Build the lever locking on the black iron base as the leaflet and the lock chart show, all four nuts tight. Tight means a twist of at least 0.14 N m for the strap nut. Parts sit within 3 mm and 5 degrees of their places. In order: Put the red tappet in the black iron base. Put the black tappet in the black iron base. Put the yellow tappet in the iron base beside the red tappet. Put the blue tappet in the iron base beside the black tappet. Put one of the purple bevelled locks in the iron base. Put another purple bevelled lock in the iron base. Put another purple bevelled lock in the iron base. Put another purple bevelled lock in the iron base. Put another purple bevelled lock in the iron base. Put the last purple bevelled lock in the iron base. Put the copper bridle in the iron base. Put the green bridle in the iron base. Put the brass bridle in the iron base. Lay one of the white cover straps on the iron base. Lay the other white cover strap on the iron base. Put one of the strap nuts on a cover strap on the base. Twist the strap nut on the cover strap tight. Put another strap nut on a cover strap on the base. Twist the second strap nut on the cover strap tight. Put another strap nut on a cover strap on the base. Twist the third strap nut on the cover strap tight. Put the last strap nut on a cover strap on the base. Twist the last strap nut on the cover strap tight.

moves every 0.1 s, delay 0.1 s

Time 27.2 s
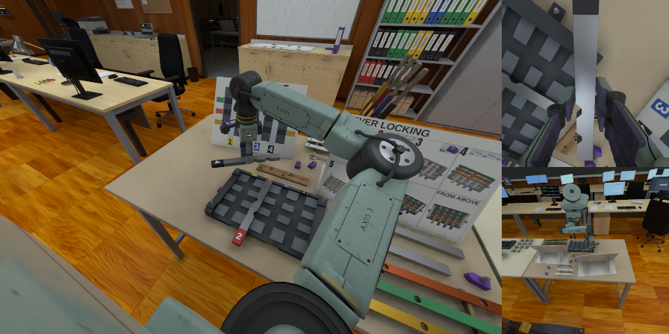C543 R496601371500600501477499597025e564558314

R538498442499468500500e539499449
R537497444499470500500e535499445
R537498444499471500500e533501440
R537497443499473500500e528496433
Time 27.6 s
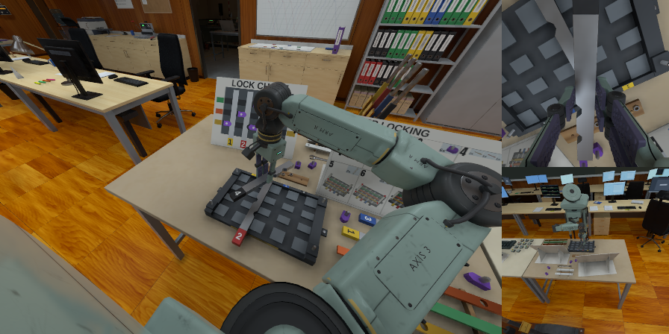C543 R511601348500600501436499577025e581557292

R536500445499476500500e523502433
R532513452499481500500e517506436
R526526461499487500500e512510444
R515530476499493500500e507511465
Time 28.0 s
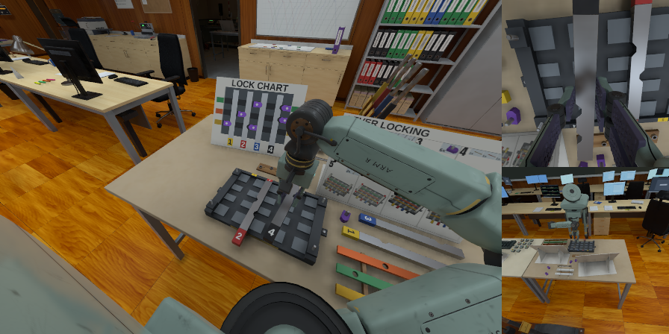C543 R526603326500600501413499549025e591559265

R505525491e504511487
R500514499e501505499
R500503500
hold
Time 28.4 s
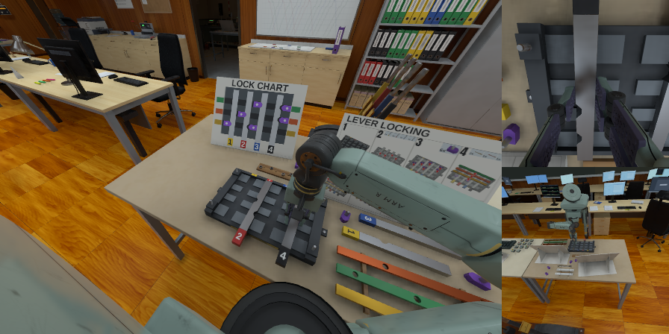C543 R530615319500600500410500544025e593563255

hold
R500498501500500499500
R500499501498500496500
R499501501496500493500
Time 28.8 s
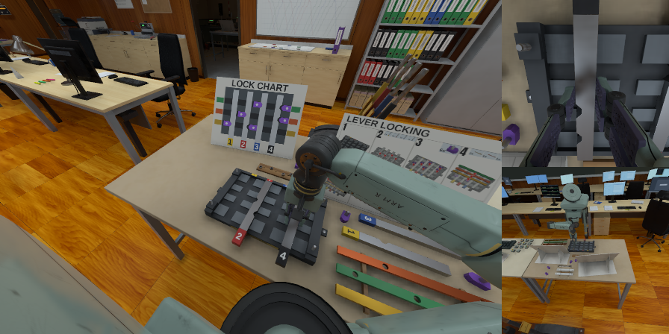C543 R530615319500600500410500544025e593563255

R498502501496500492500
R499502500497499493500
R500501500
R499501500
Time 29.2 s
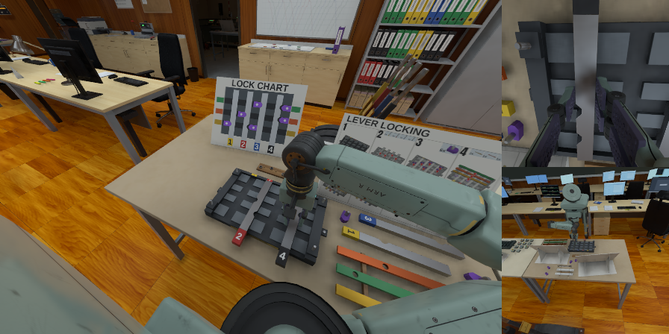C543 R530616320511599495411512543025e591557263

hold
R498499500
R500498500502500505500
R501499499504500509500
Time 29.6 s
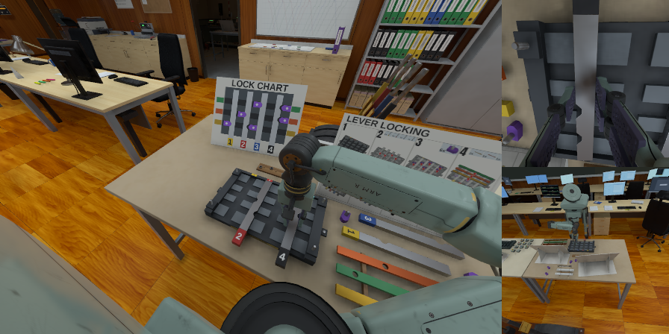C543 R529617320512599495411513543025e591557264

R502500499505500509500
R501501499503500505500
R501501500
R500501500
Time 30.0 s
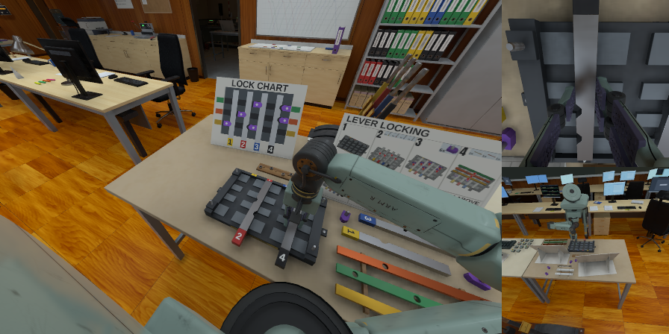C543 R530618320501600500410501544025e593564256

R500500500
hold
hold
R500497500
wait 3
R500500500500500500510
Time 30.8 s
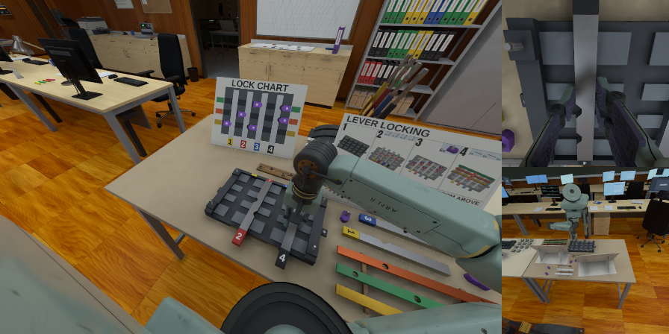C543 R530619320501600500410501544025e593565256

R500500499
R500500499
hold
hold
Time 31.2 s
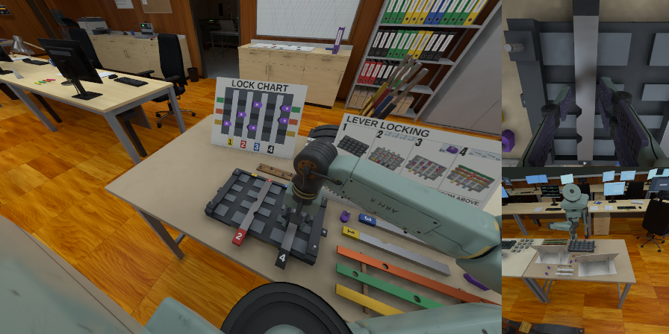C543 R530619320501600500410500544036e593565256

hold
R500496500500500501500
R500485500
R504471499500504500506
R514458496500514500500
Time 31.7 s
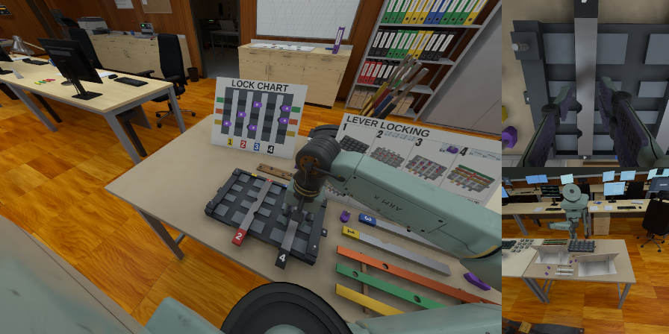C543 R530615319500600500410500544036e593564255

R529458492500524500500
R547474488500532500500
R560490485499536500500
R564498484499539500500
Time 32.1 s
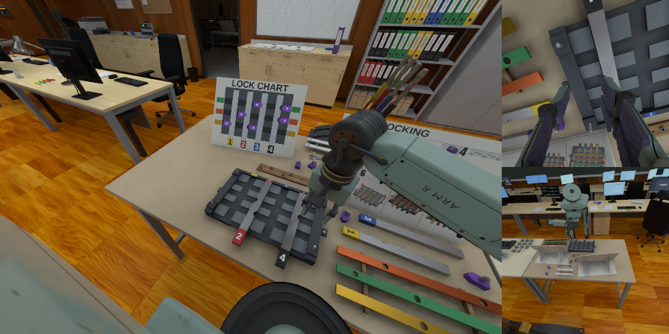C543 R545601316500600501432499573042e592557243

R565500483500541500500e488496452
R565501483500542499500e487494458
R564501483500541499500
R565500483500539499500
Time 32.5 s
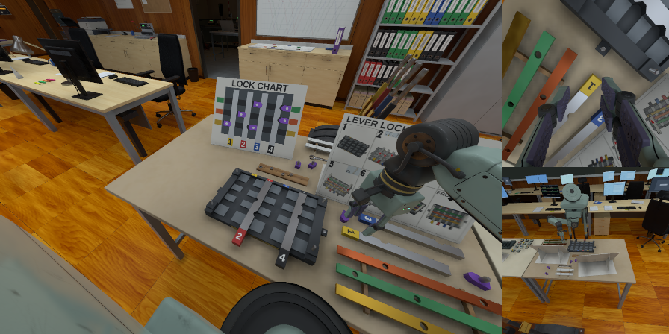C543 R572601309500600500485500599042e588557223

R562506483499537499500
R552522486499533499500
R538534490500526499500
R520535495500516499500
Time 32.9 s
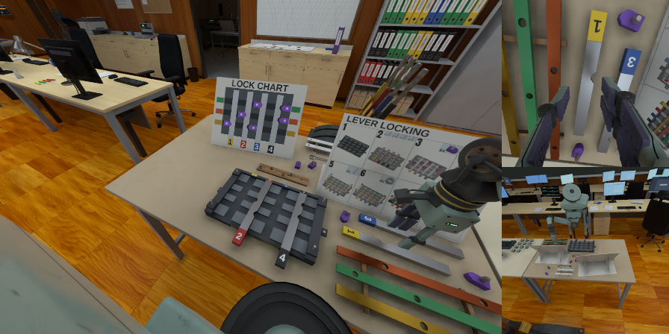C543 R595607303499600500535500594042e585558214

R506526499500507499500
R500514501
hold
hold
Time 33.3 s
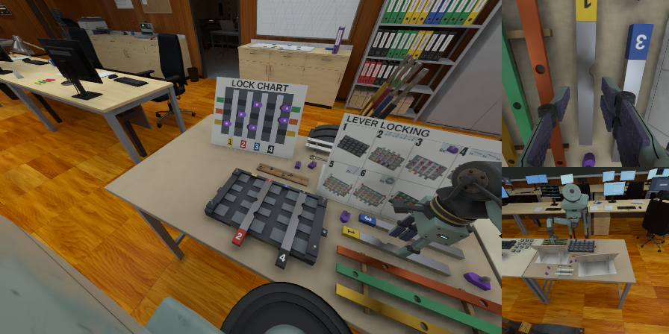C543 R599616302500600500544500590042e585562213

R500500500
R500503500
R501511500
R502517500
R501518500
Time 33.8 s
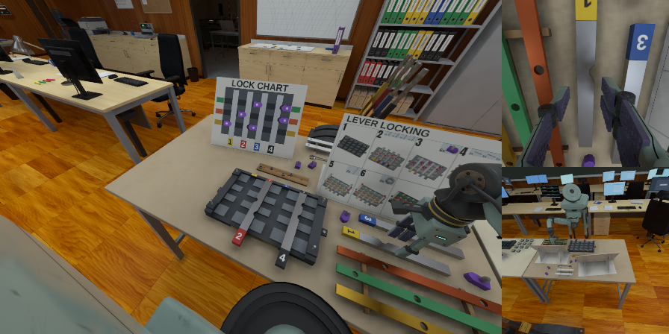C543 R599616302500600500544500590042e585563213

R500512500
R500506500
hold
hold
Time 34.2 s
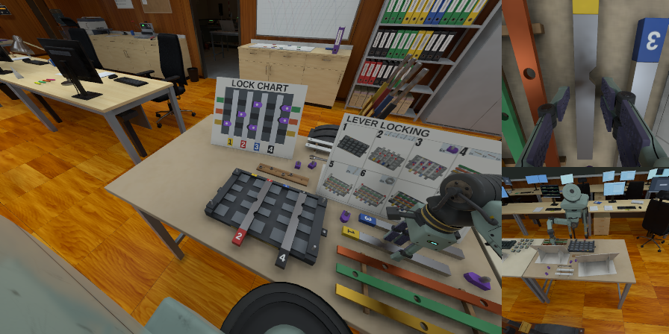C543 R599623302500600500544500590042e586566212

hold
R500500500500500500473
hold
hold
hold
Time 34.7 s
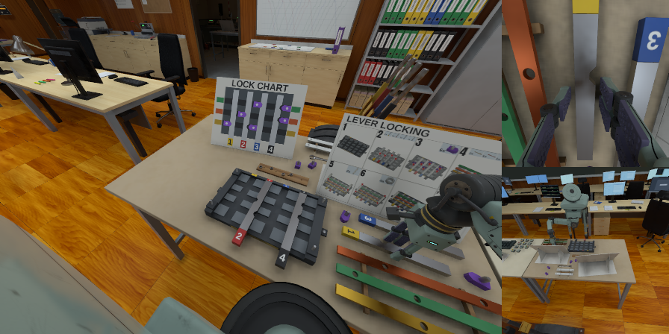C543 R599623302500600500544500590034e586566212

hold
hold
hold
hold
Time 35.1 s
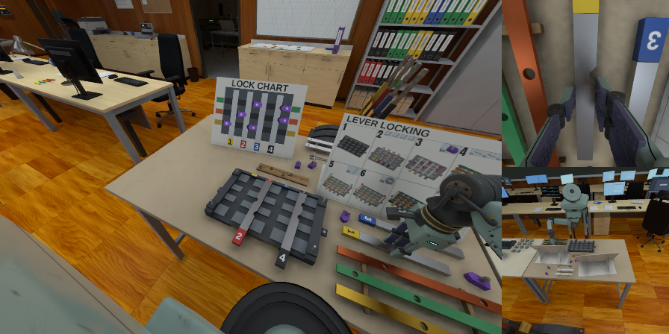C543 R599623302500600500544500590026e586566212

hold
hold
hold
hold
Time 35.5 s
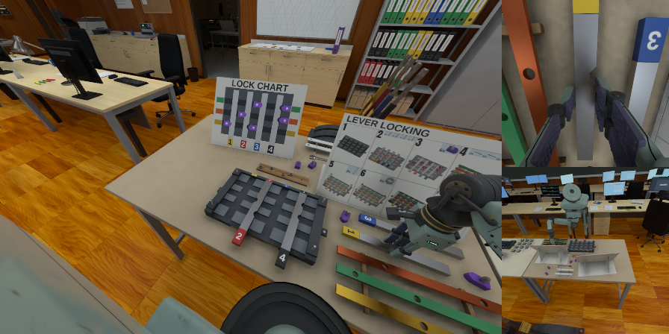C543 R599623302500600500544500590025e586566212

R500490500
R500478500
R498458501500498500500
R492444502500495500500
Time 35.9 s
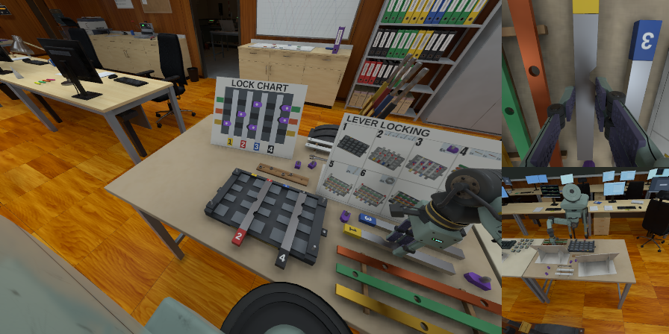C543 R599618302500600500544500590025e585564212

R474452509500489499500
R456469516500484499500
R443485521500479500500
R439493521500477501500
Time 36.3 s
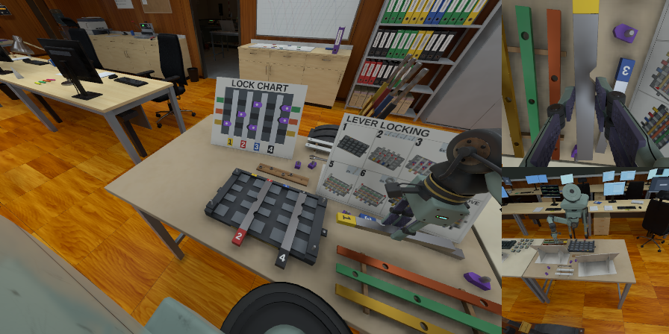C543 R586601306501600500527500596025e585555216

R438498521500475501500
R436498522500473500500
R438498522500473500500e508493542
R437498522500472501500e506492548
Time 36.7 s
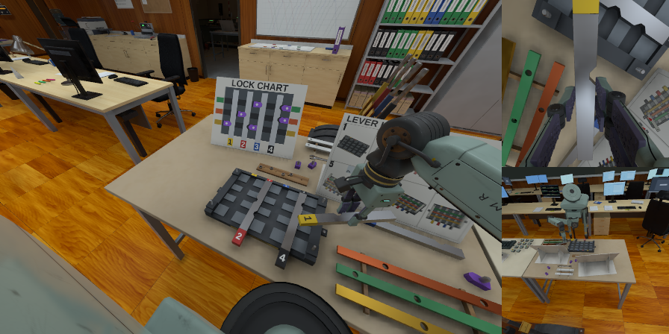C543 R560601315501600500490500599025e588554229

R437498522500472501500e504493554
R438498522501472501500e500493558
R438498522500472501500e495492562
R439497522500473500500e490492565
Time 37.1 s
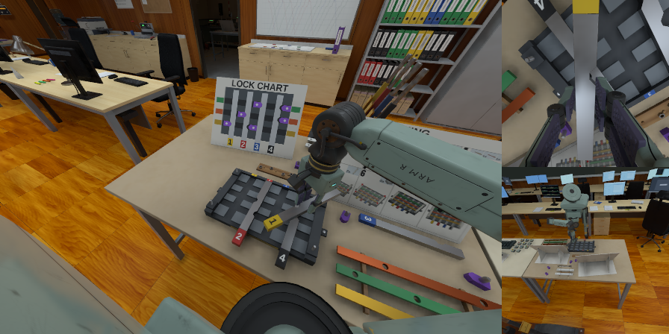C543 R534601324500600500451500587025e590551251

R437497523501474500500e484492567
R439497522501476501500e477491564
R438498522500477501500e473499567
R439500521500479501500e469512570
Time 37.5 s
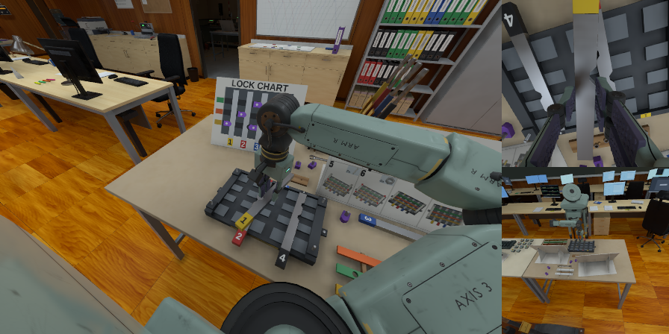C543 R508601334500600500422500563025e583547279

R445513519501484500500e469516561
R456526515501488500500e474514545
R475530509e484512526
R490526504500498501500e496512511
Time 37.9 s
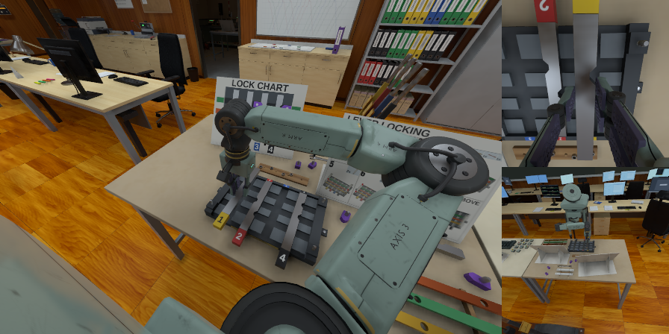C543 R487609341501600500410501544025e571552304

R500514501e502507501
R501503500e502502499
Re501499499
hold
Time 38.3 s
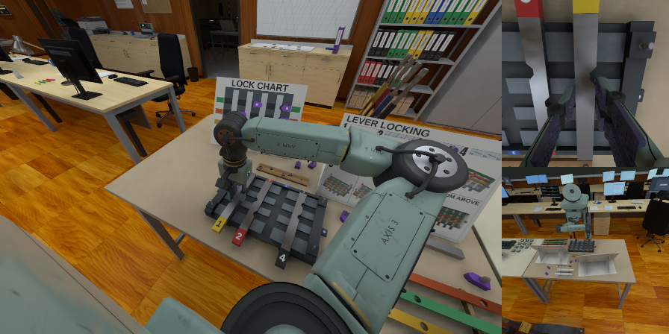C543 R486614342500600500410500544025e569555307

R501498499
R501499499502500504500
R502501499504500507500
R502502499504500508500
R501502499503500507500
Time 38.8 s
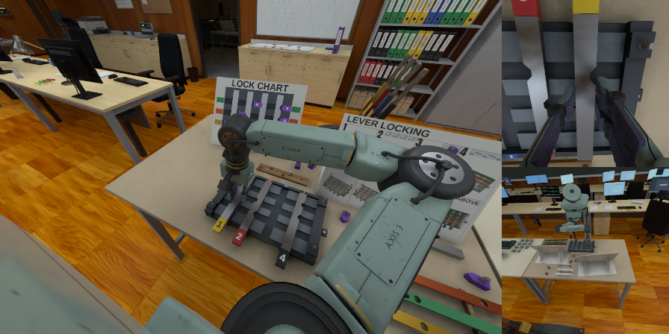C543 R486615341495600503410494543025e573558304

R501502500
R500501500
R501500499
R502499499
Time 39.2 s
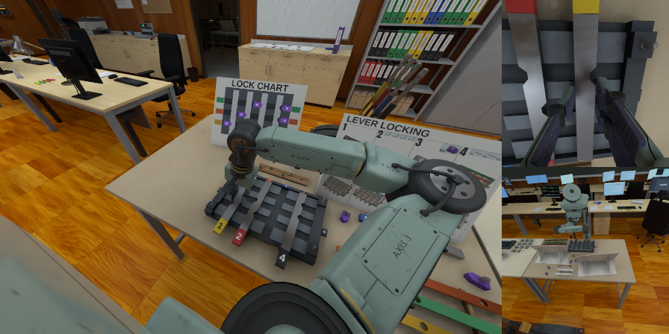C543 R486617341489599505411487543025e576561301

R501498499498500497500
R499499500496500492500
R498500500496500490500
R499501500497500493500
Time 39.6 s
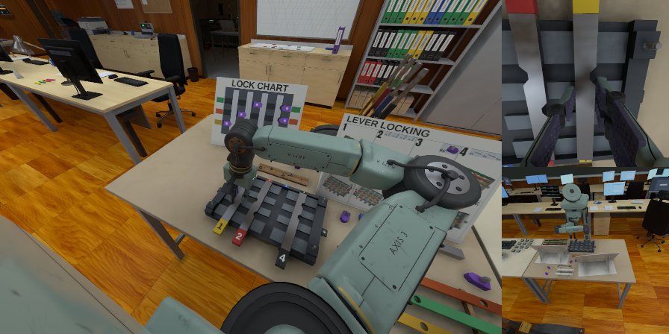C543 R486618341493600503410493544025e574559304

R500501500
R500501500
hold
hold
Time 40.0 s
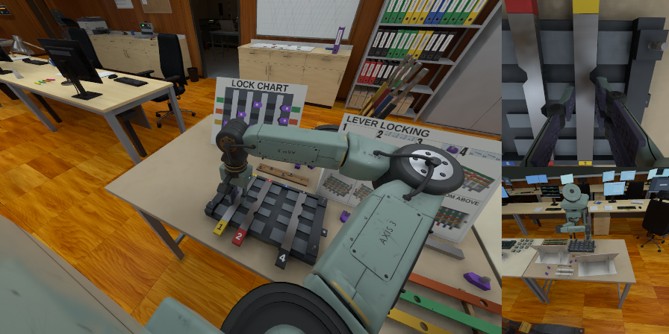C543 R486619342499600500410499544025e570557307

R500497500
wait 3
R500500500500500500510
hold
hold
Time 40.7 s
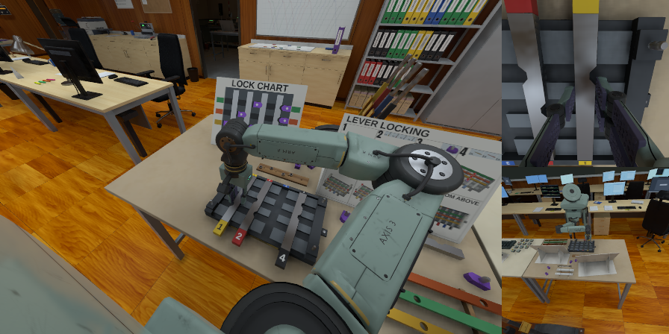C543 R486619342500600500410500544028e570557308

R500501500
R500498500
R500488499
R502476499500501499506
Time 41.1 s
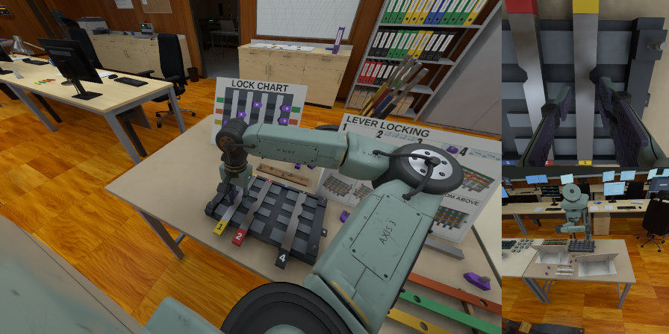C543 R486618342500600500410500544036e570557308

R509462498500506500500
R521457495500511500500
R540468491500514500500
R555486488500516500500
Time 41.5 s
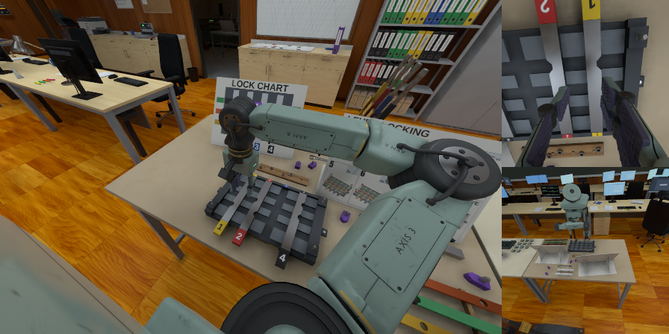C543 R492603340500600501415500553042e572551302

R561497486499518500500
R562500486499520500500
R562500486499521499500
R563501485499522499500
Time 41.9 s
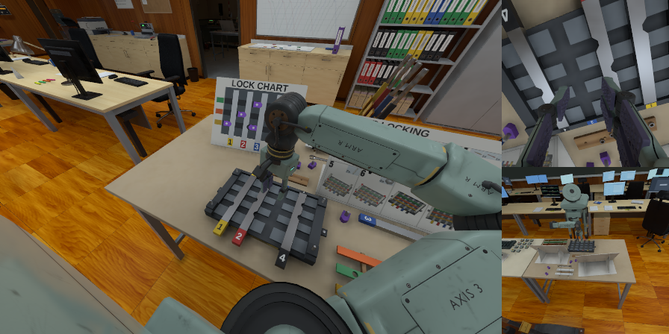C543 R517601334499600501432499574042e585553280

R563501485500523499500
R564500485500524499500
R564500486500524500500
R563500486499524500500e501503454
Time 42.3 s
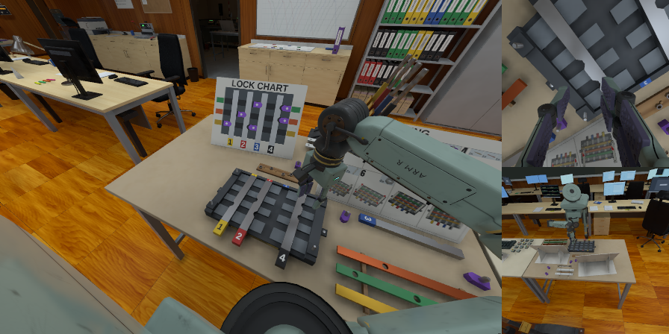C543 R544601328500600501461499592042e592557256

R562501486499523499500
R563500486500523499500
R563500486500523499500e492489466
R563500486500522499500e490483471
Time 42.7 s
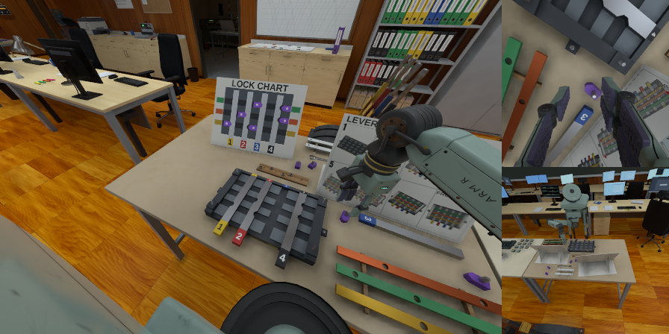C543 R570601322499600500494499600042e591559238

R562500487500521499500e493491479
R562501487500520499500e496499486
R563501486500520499500
R560504486500518499500
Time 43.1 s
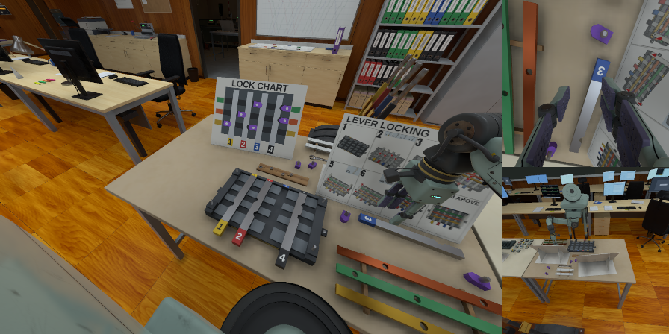C543 R596601316499600500524500597042e588555228

R551519489500516499500
R538534492500513499500
R520536497500508499500
R507527500
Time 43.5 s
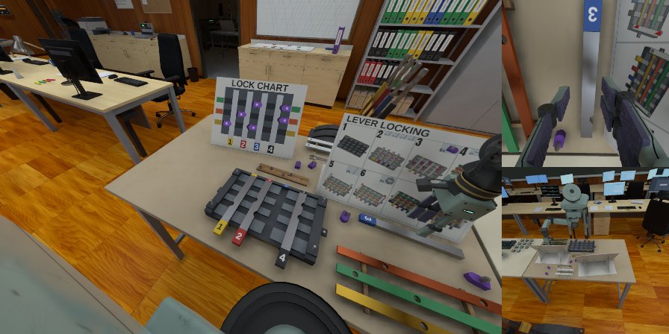C543 R616610312499600500544500590042e589559226

R500514501
R499506501500500499500
hold
hold
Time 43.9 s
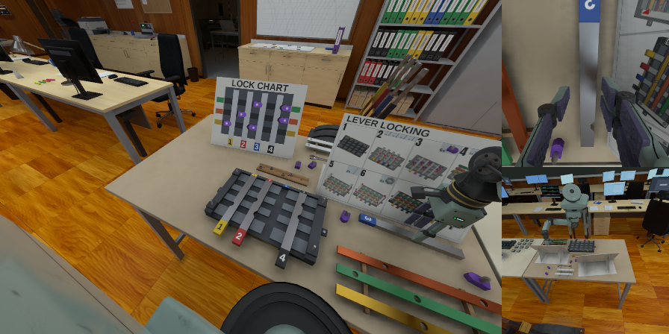C543 R616616312500600500546500589042e590563226

R502507502
R503515502
R502518502
R501514501
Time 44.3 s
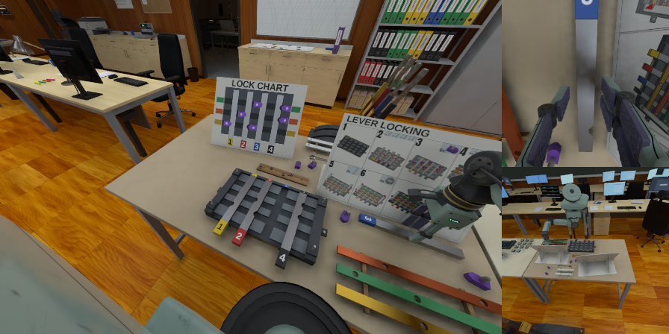C543 R617620312500600500546500589042e590564226

R500508501
R500503500
hold
hold
R500500500500500500473
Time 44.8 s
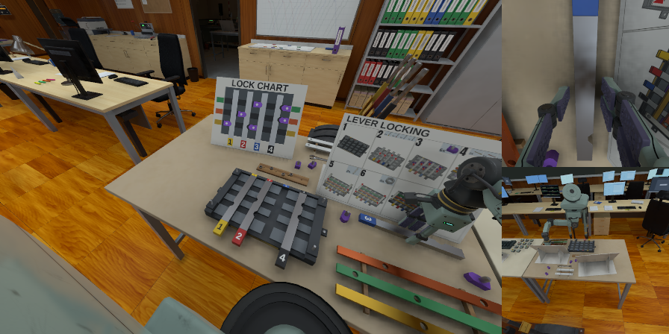C543 R617623313500600500545500589042e591566226

hold
hold
hold
hold
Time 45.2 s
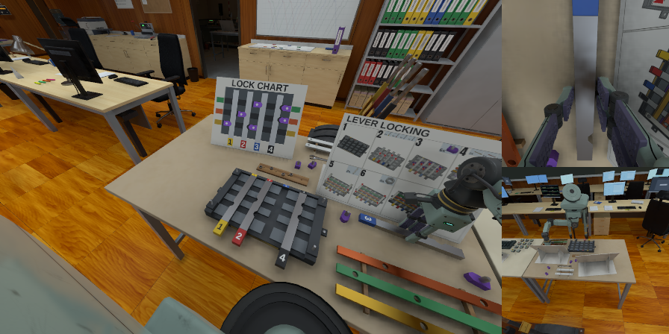C543 R617623313500600500545500589027e591566226

hold
hold
hold
hold
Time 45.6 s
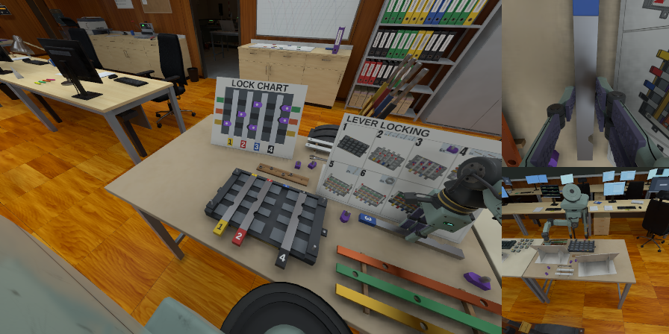C543 R617623313500600500546500589026e591566226

hold
hold
hold
R500490500
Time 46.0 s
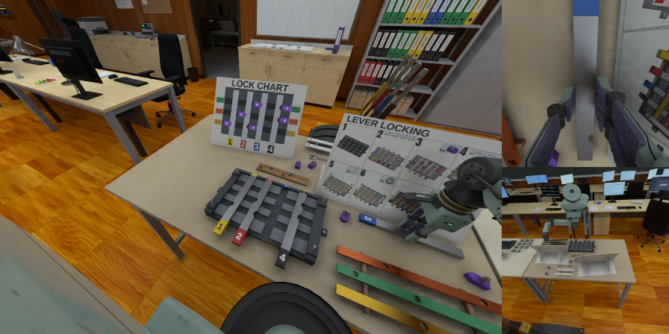C543 R617623313500600500546500589025e591566226

R500479500
R499460501500498500500
R493446501500494500500
R475451504500487499500
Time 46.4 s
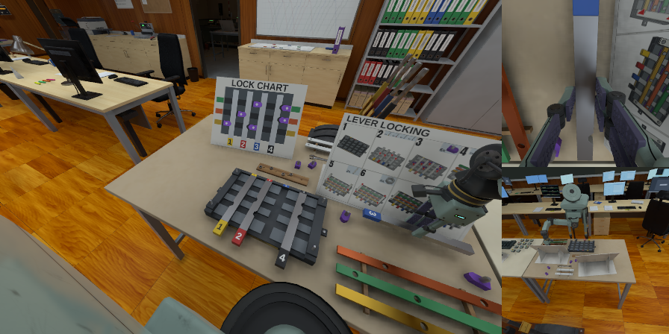C543 R617612313500600500544500590025e590562227

R455466506500481499500
R442484507500476500500
R437493508500473501500
R437497509500472501500
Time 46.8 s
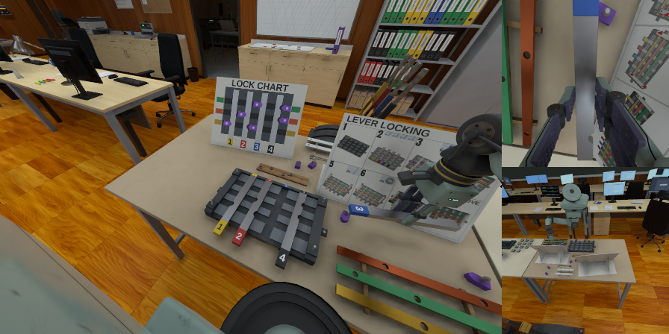C543 R598601315501600500516500599025e588555226

R435498509500469501500
R436498509500468500500
R437498508500468501500
R436498509499468501500
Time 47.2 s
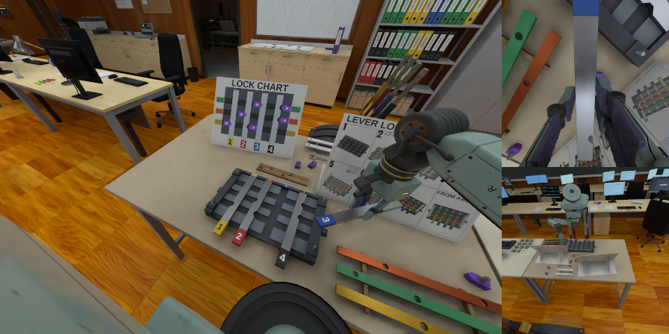C543 R571601319501600500471500596025e589556231

R436498509499469501500
R437498509500470500500
R436498509500470501500e501494543
R436498509500472501500e497491549
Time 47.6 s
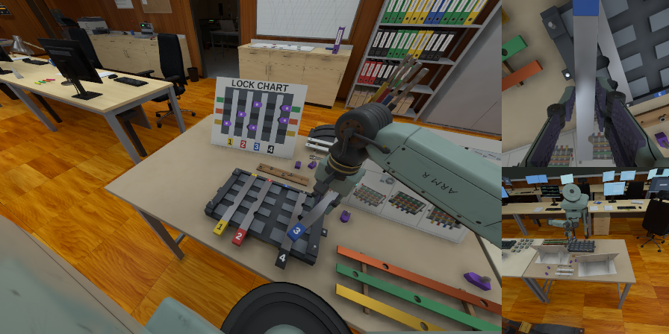C543 R544601323501600500432501573025e591556245

R437500509500476501500e493491553
R444513507500481501500e492497550
R454526506500486501500e493504543
R474529503500493501500e497510526
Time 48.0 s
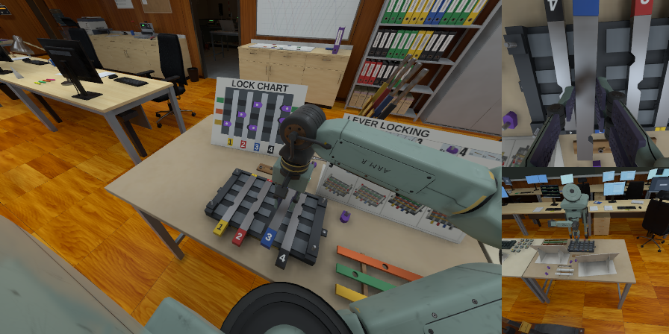C543 R520605326501600499412501547025e589553266

R490524502e500510511
R499513501e501506502
R500503500e501502499
Re500500500
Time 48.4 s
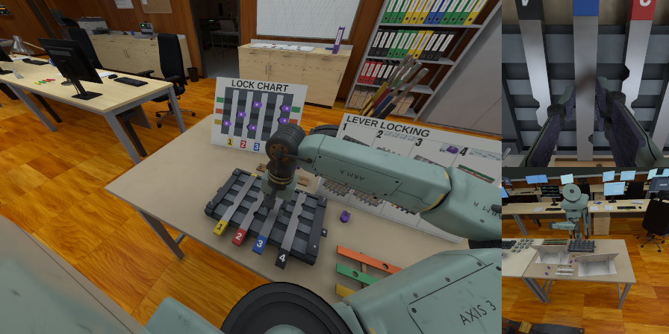C543 R515614327500600500410500544025e588556274

hold
R500498500500499499500
R500500500499500496500
R499501501497500493500
